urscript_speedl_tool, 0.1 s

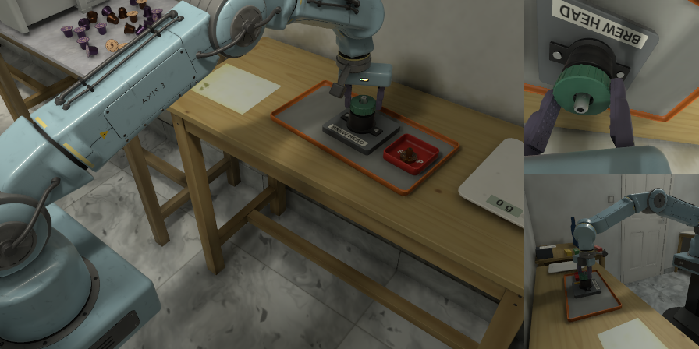R 150 616 870, 0 100 0, -97 0 23, 53. Base. Camera 698, -4 68 73, 100 6 0

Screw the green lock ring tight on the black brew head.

speedl(in_tool([-0.060, -0.016, 0.001, 0.01, 0.04, 2.20]), a=5)
rq_move(103)
set_base([0.000, 0.000, 0.00])
